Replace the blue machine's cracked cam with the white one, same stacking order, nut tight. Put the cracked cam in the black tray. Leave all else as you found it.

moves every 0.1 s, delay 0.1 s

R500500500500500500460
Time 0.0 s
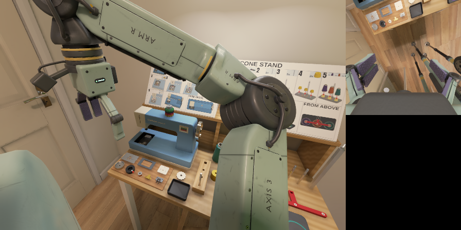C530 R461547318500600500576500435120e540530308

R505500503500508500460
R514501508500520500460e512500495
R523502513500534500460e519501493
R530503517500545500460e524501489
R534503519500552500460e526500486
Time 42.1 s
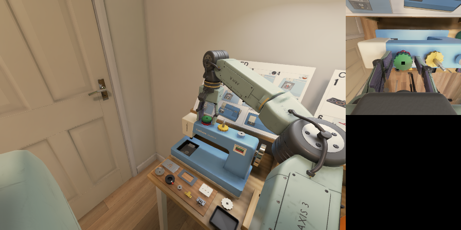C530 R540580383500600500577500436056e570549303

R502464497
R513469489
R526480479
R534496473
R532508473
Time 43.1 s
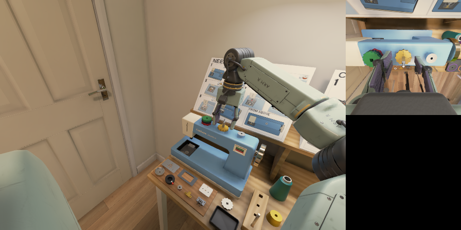C530 R555579371500600500577500436056e581547289

hold
hold
R500500500500500500460
R500500500500500500460
R500500500500500500460
R500500501500500500460
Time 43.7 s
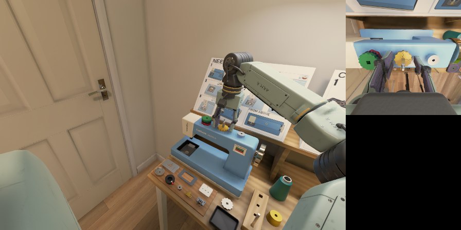C530 R555581370500600500577500436050e582549289

R500500501500500500460
R500500500500500500490
R500500500500500500490
R500500500500500500490
hold
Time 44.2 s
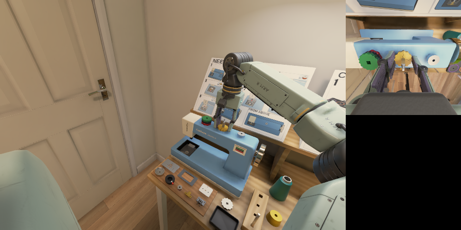C530 R555581371500600500577500436042e582549289

hold
R500491500
R500482500
R500478500
R500477500
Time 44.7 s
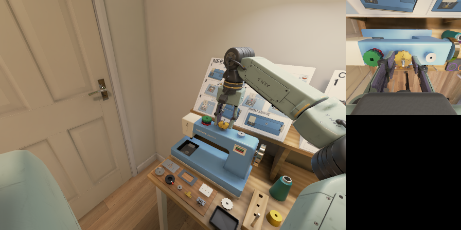C530 R555576370500600500577500436042e581547290

R500478500
R500479498
R498482488
R496486476
R495493462
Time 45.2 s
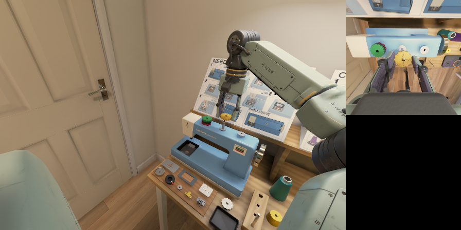C530 R554566367500600500577500436042e578542289

R494500452
R493505447
R493509447
R493519451498501501500
R494529456e518513464
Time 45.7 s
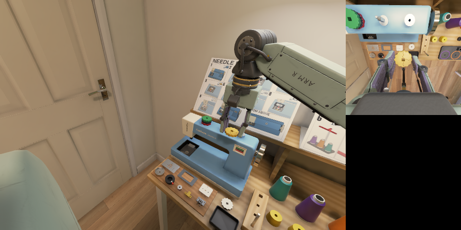C530 R551567341501600502577500436042e589542269

R494538462
R495543466
R496545470
R496545470
R496545472
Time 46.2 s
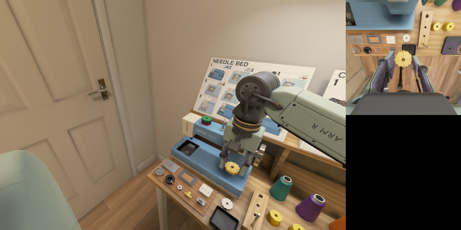C530 R548589322500600500577500436042e598552253

R496546474
R497549479e507524480
R498550484e506524483
R499550491e505524490
R499548496
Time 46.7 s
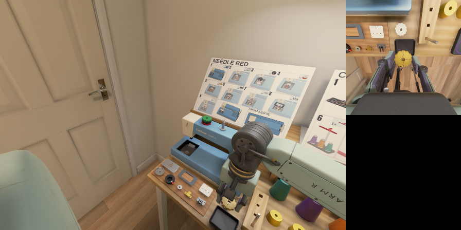C530 R547615310500600500577500436042e603566241

R499538498
R499527499
R500513500
hold
R500500500
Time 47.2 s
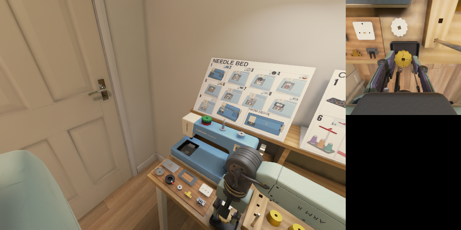C530 R547631310500600500577500436042e604574240

hold
R500501499
R500507498500498500500
R500515496500497500500
R500520496
R499521498
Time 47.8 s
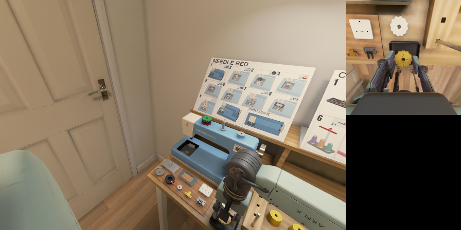C530 R547634309500600500578500437042e604576239

R499516500
R500509501
hold
hold
R500500500500499500510
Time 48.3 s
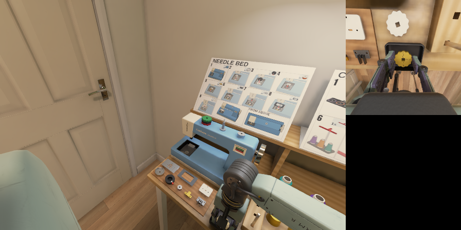C530 R547641309500600500578500438042e605580239

R500500500500499500506
R500500500500500500500
hold
hold
hold
R500491500
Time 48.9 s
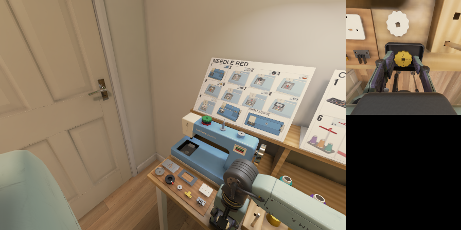C530 R546641309500600500579500438048e605580239

R501482501500500500508
R507478511
R514479523500501500500
R519488532500502500500
R521498535500502500500
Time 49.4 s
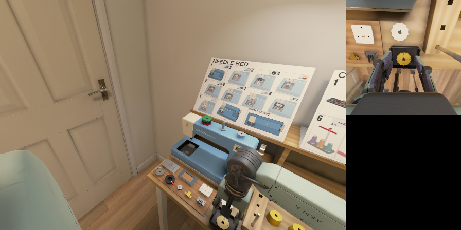C530 R550633313500600500578500438056e604575241

R516507528
R510512517
R504509507
hold
R500500500
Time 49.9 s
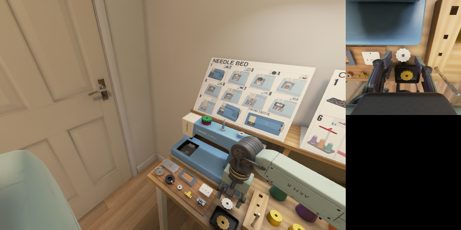C530 R556635325499600500577500436056e604576249

hold
R500501500
R500507500
R499513499
R499516500
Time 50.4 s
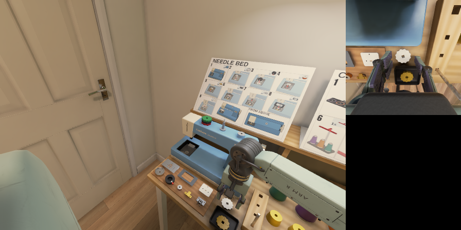C530 R557637325500600500577500436056e604577249

R500515500
R500509500
hold
hold
R500500500500500500460
R500500500500500500460
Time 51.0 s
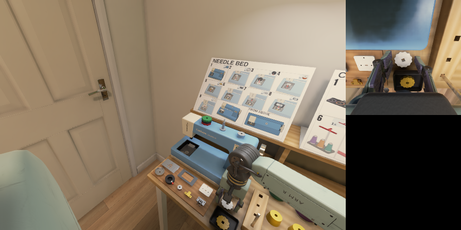C530 R556642325500600500577500436056e604580249

R500500500500500500460
R500500500500500500460
R500500500500500500460
R500500500500500500490
R500500500500500500490
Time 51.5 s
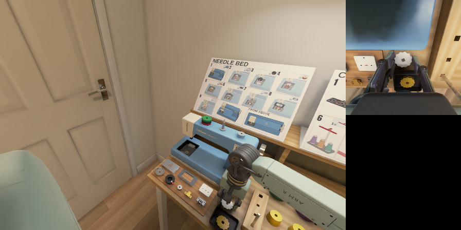C530 R556642325500600500577500436042e604580249

R500500500500500500490
hold
hold
R500490500
R500479500
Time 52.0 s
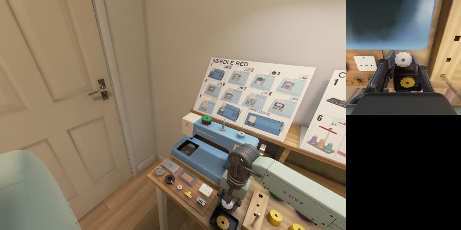C530 R556642325500600500577500436042e604580249

R500466500
R500457500e498482501
R500451500
R500448501500501500500
R500448502500503500500
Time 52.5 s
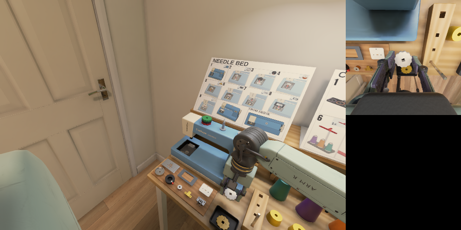C530 R556623325500600500577500436042e603571248

R500448504499505500500
R500447506499507500500
R499447508500508500500
R500450509500507500500
R500450511500507500500
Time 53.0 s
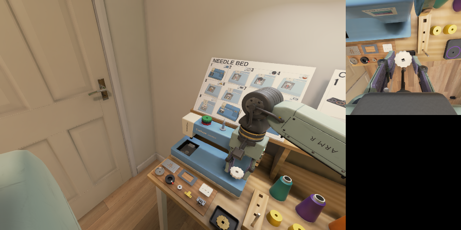C530 R556594328500600501570500429042e599556251

R499450515500508500500
R499453520500507500500
R500462531500507500500
R499474541500508499500
R499486549500508499500
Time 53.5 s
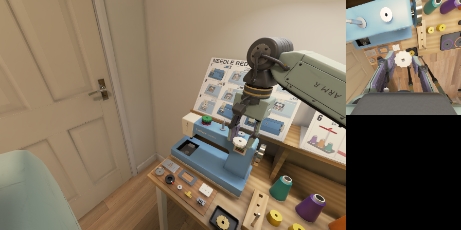C530 R556569338499600500560501420042e591542262

R499495553500507499500
R500500552501505499500
R499502549501504499500
R499505537
R500508525
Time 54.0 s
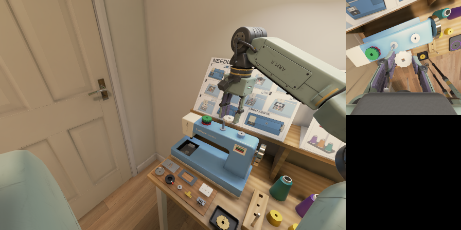C530 R555565364499600499551499414042e579538285

R501507512
R501504505501500500500
hold
hold
R500502499
